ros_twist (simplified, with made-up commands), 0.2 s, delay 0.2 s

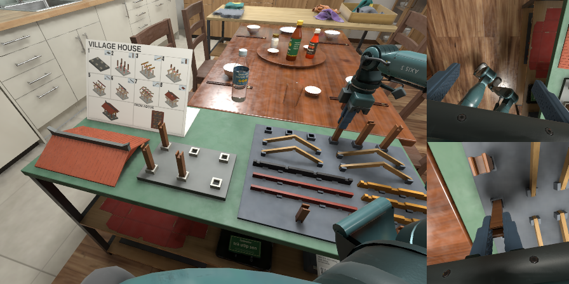R 393 -646 94, 0 1 -100, -75 67 0, 16. L 410 312 278, 1 1 -100, 58 -82 0, 110. Base. Head -26 43. Camera 104 -36 499, 66 -32 -68, -44 -90 0

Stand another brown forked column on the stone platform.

right_twist: {linear: {x: -0.003, y: 0.000, z: 0.107}, angular: {x: 0.00, y: 0.00, z: 0.00}}
right_gripper: {position: 0.000}
left_twist: {linear: {x: 0.000, y: 0.000, z: 0.000}, angular: {x: 0.00, y: 0.00, z: 0.00}}
left_gripper: {position: 0.110}
cmd_vel: {linear: {x: 0.000, y: 0.000}, angular: {z: 0.00}}
head: {pan: 0.00, tilt: 0.00}
